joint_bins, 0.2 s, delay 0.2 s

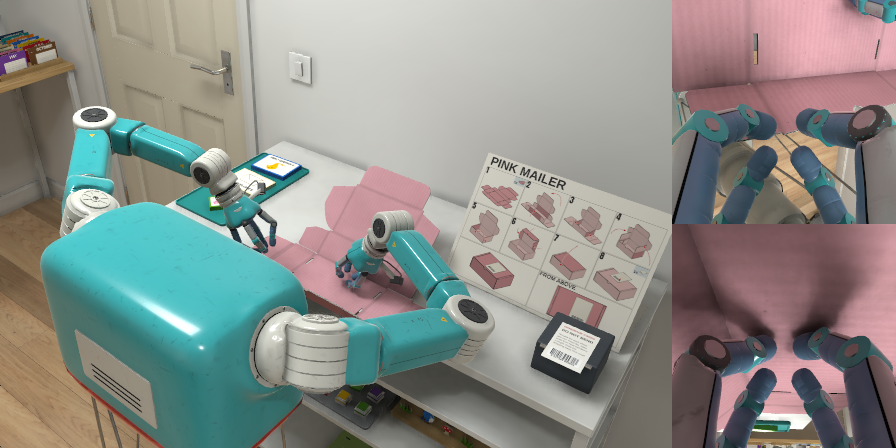R joints 65 35 -55 93 -96 71 106, 479 -26 21, 1 51 -86, -73 59 35, 19, tips 0 -16 123, 17 0 123, 0 17 123, -16 0 123. L joints 79 73 -72 135 -89 48 38, 361 127 100, 13 -55 -82, 72 -52 46, 22, tips 0 20 121, 16 0 120, 0 -15 120, -16 0 120. Torso joints 383. Base. Camera -483 -709 968, 66 50 -56, 61 -80 1

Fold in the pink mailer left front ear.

128 128 128 128 128 128 128 50 128 128 128 128 128 128 128 128 128 128 128 128 116 135 131 128 148 122 95 35 128 129 131 132 128 132 128 124 132 124 128 132 128 128 128 128
